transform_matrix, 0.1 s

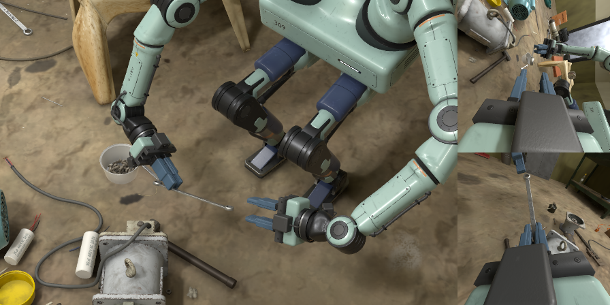R 424 -70 296, 26 95 -20, 86 -14 48, 10. L 398 147 365, 13 -92 -36, -49 -37 79, 30. Camera 1221 717 1671, -52 -41 -75, -66 75 5
right matrix: -0.431 0.865 0.259 0.424 0.295 -0.136 0.946 -0.070 0.853 0.484 -0.197 0.296; gripper: 0.010
left matrix: 0.864 -0.488 0.127 0.398 -0.075 -0.374 -0.924 0.147 0.499 0.789 -0.360 0.365; gripper: 0.030

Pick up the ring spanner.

right matrix: -0.474 0.854 0.215 0.418 0.276 -0.087 0.957 -0.074 0.836 0.513 -0.194 0.297; gripper: 0.000
left matrix: 0.852 -0.509 0.121 0.398 -0.082 -0.359 -0.930 0.147 0.517 0.782 -0.348 0.365
